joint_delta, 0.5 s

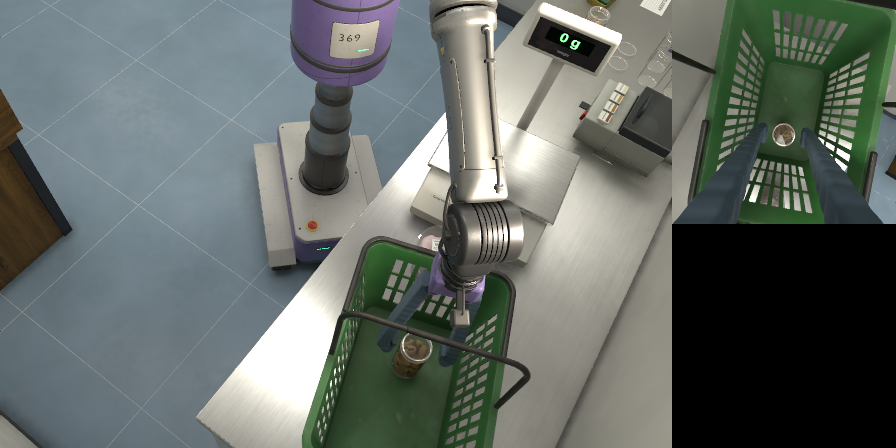R joints 2 62 56 -1 60 21, 972 -38 1047, 3 -1 -100, -39 -92 0, 89. Torso joints 376. Camera 1296 -353 2116, -49 16 -86, 17 98 9

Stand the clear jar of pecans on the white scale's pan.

R500527515497453502498
